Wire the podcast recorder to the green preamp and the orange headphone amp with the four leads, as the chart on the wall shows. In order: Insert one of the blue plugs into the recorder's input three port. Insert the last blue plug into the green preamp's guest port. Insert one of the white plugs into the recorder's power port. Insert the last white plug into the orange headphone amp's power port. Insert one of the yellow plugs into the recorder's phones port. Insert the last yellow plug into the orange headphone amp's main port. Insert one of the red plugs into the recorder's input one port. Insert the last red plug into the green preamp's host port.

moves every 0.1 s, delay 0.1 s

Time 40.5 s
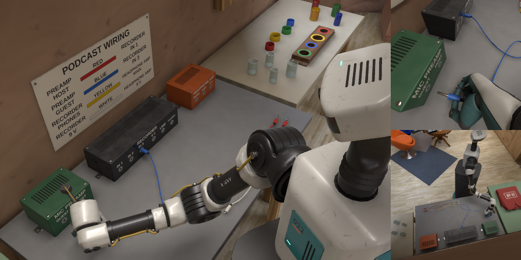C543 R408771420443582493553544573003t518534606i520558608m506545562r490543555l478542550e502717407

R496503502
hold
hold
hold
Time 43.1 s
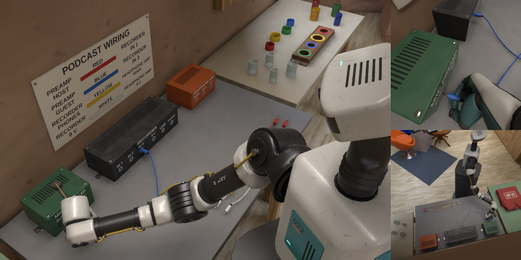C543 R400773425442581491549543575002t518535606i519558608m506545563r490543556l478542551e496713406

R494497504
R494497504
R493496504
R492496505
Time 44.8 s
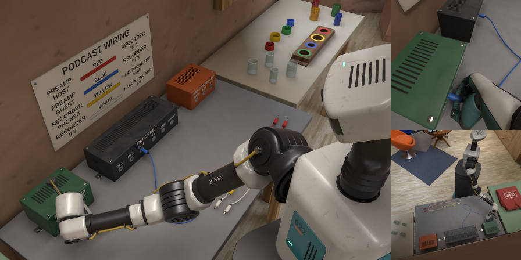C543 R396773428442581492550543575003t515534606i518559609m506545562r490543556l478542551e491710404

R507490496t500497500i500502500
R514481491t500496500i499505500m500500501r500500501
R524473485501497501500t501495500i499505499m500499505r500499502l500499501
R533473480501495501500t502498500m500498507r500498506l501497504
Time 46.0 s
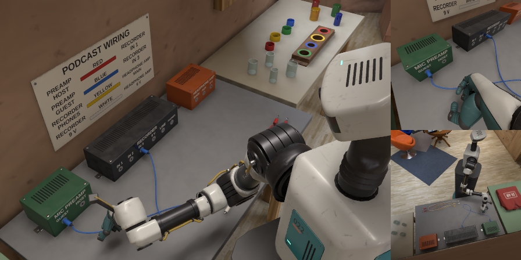C543 R436762411449581471486526596010t518529606i517565608m506543574r490540565l479539559e536721428

R542499486508472502500
R543499486508472502500r500500501
R545499485508472502500
R546498485508471502500
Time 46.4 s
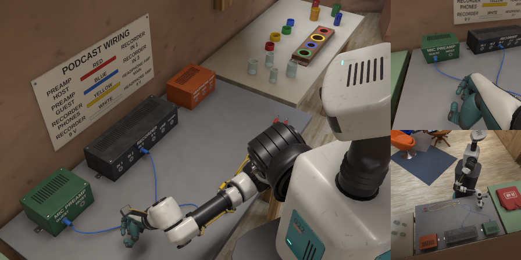C543 R452762406459584463453515587010t518529606i517565608m506543574r490540566l479539559e555714438

R545498485507471502500
R545499485507471502500
R544499486507472502500
R543499486507473501500
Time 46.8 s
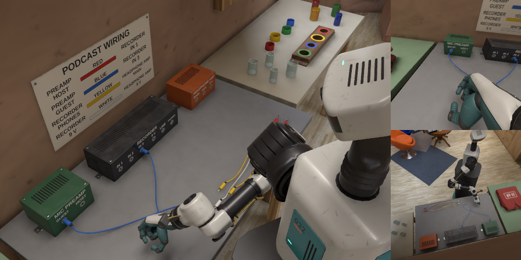C543 R474762400475587459419504558010t518529606i517565608m506543574r490540566l479539559e571703445

R536498488506477501500
R527498491505483501500
R515498494503490501500
hold
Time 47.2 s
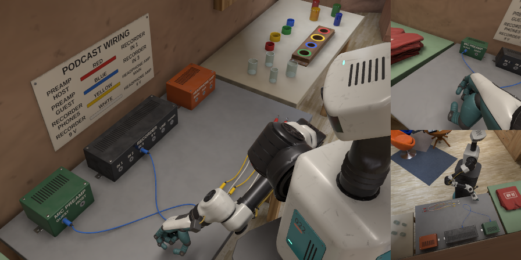C543 R484762397482590460408500539010t518529606i517565608m506543574r490540566l479539559e579695448

R500499498
hold
hold
hold
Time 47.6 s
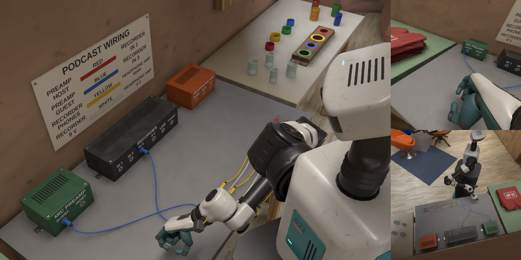C543 R484762397483590459408500539010t518529606i517565608m506543574r490540566l479539559e578694449

hold
R499500497
hold
R499500497
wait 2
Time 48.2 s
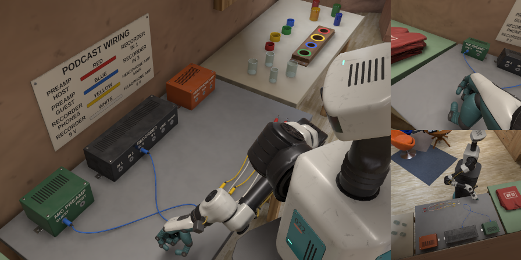C543 R484762397483590459408500539010t518529606i517565608m506543574r490540566l479539559e579695447

hold
B498499499
B493497497
B486493495
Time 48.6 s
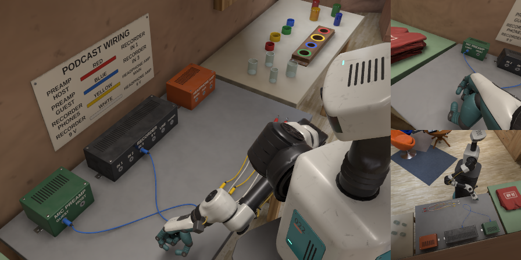C543 R485762398482590460408500540010t518529606i517565608m506543574r490540566l479539559e580695448

B479489492
B473486489
B467484487
B463482486
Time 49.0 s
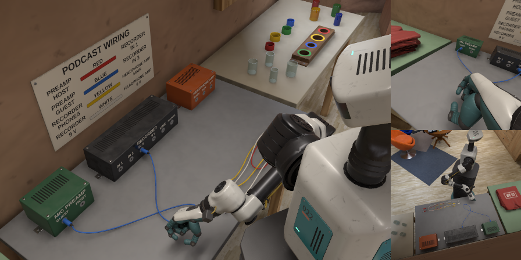C543 R495762412481590460410500543010t518529606i517565608m506543574r490540566l479539559e590695458

B459480484
B458479483
B456478483
B456478483
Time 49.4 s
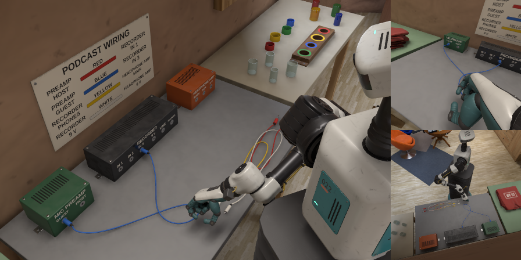C543 R509762429479590461412500547010t518529606i517565608m506543574r490540566l479539559e608695472

B457479483
B460480484
B464482486
B469484487
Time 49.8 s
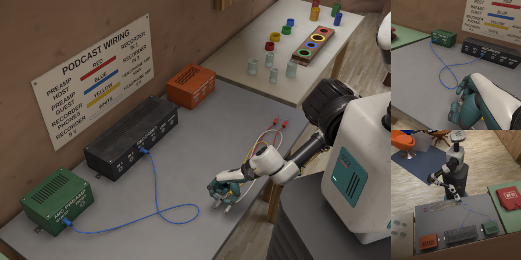C543 R524762447477590462414500551010t518529606i517565608m506543574r490540566l479539559e625695485

B474487489
B480490492
B487494495
B494497498
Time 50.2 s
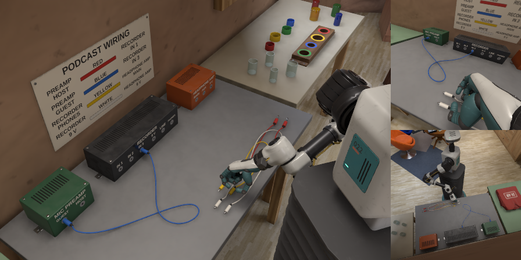C543 R533762456476590462415500553010t518529606i517565608m506543574r490540566l479539559e635696491

hold
hold
hold
hold
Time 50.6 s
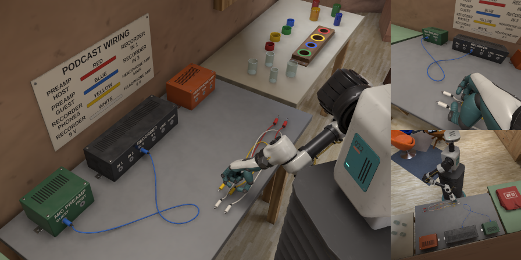C543 R532762456477590463415500553010t518529606i517565608m506543574r490540566l479539559e635695491

hold
R498509495
R495520491
R492530486
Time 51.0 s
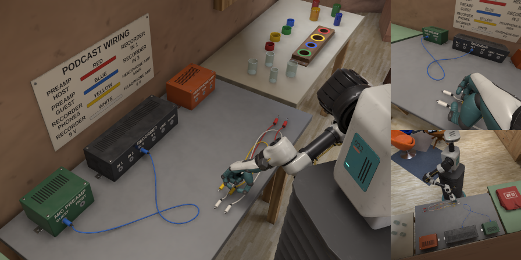C543 R532766455476590463415500553010t518529606i517565608m506543574r490540566l479539559e637700485

R491535485
R493530486
R496522491
R500514495
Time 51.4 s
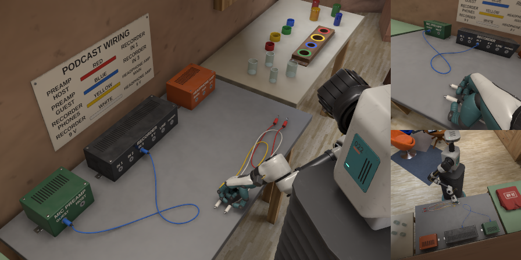C543 R529779449476590463415500553010t518529606i517565608m506543574r490540566l479539559e636710471

R502509496
R502504497
R501501498
hold
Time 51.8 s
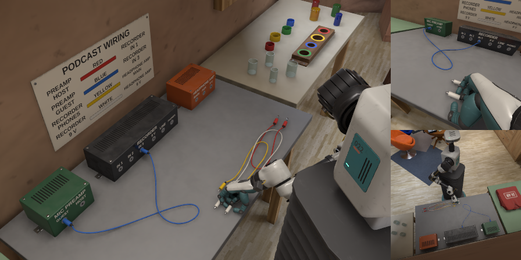C543 R530781449476590463415500553010t518529606i518565608m506543574r490540566l479539559e636711468

Rt500505500i501495500
hold
Ri501495500
Ri501495500
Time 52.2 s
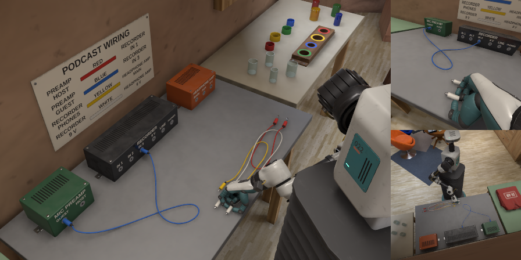C543 R530781449477590463415500553003t518534606i518560608m506543574r490540566l479539559e636711468

Ri500495500
Ri499500500
Rt500501498i500497498r500500499
Rt500505496i501494496m500500497r500500497l500500497
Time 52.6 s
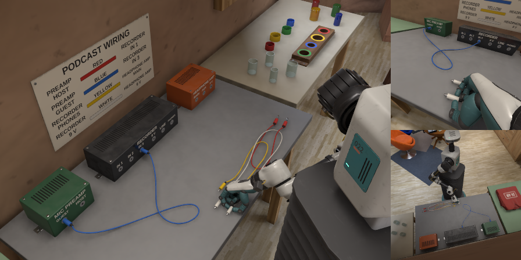C543 R530781449477590463415500553002t518534606i518558608m506543574r490540566l479539559e636711468

Rt501508495i502491494
Ri502492495m500500497r500500497
Rt501509496i502491496m500500497r500500497l501500498
Rm500500497r500500497l501501498
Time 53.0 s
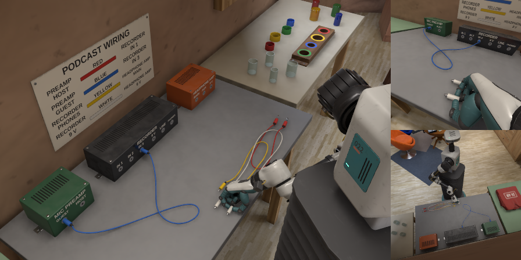C543 R530781449477590463415500553000t518535605i519556607m506544570r490540562l479540556e636711468

Rt500506498i500494498m500500497r500500497l501501498
Rt500503499i499496499m500500497r500500497l500500498
Rm500500497l500500498
Ri501496498m500500497r500501498l500500498
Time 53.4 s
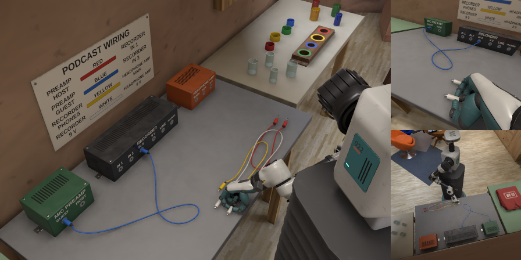C543 R530781449476590463415500553000t517535606i518556608m506544566r491540559l479540553e636711468

R499499499m500500497l500501498
R499499500
Rt501504498m500501498r499501499
Rl500501499
